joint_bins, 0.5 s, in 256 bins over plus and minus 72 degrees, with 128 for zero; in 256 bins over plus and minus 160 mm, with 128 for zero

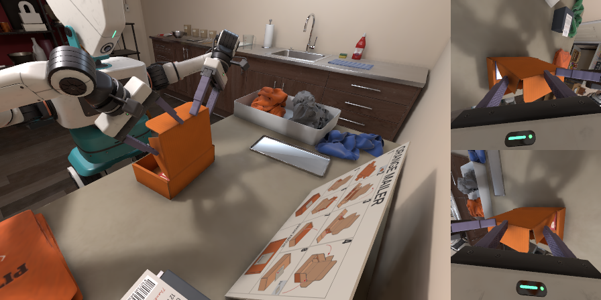R joints 112 34 -90 88 -45 73 -121, 453 -6 203, -9 63 -77, -11 -77 -62, 98. L joints 118 62 -93 107 -49 73 -110, 429 143 203, 11 -63 -77, 35 -70 62, 98. Torso joints 207. Base. Camera 891 -269 495, -53 63 -57, 75 66 2

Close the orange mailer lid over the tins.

123 139 131 143 129 119 114 195 123 139 132 141 129 120 113 195 127 128 128 128
